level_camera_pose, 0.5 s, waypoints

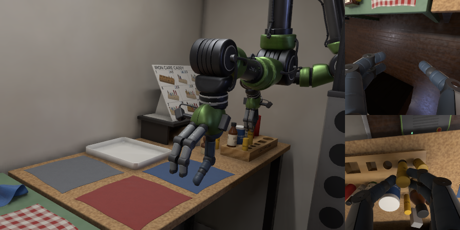R 371 290 1326, 1 100 -1, -60 -1 -80, 16, tips 0 -18 145, 12 15 146, -12 15 146. L 47 224 571, -32 86 -40, 54 52 67, 60, tips 0 39 145, 12 -38 146, -12 -38 146. Base. Camera 1226, 1 19 98, 100 -6 0
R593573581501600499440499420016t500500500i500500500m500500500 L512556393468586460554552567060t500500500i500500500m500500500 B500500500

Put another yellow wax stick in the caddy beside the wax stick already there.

R593575582501600499439499420001t500509497i500492497m500492497 L512556393468586460554552567061
